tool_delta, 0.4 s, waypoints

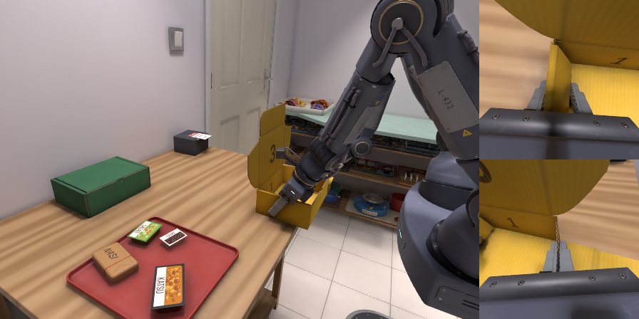R 213 398 857, -82 56 12, 16 2 99, 2. L 123 417 665, -44 87 23, 47 0 88, 37. Base. Camera 1226, 2 38 92, 100 -4 0

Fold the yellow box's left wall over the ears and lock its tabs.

R494500504500500499498 L499499500500500500489 B500500500
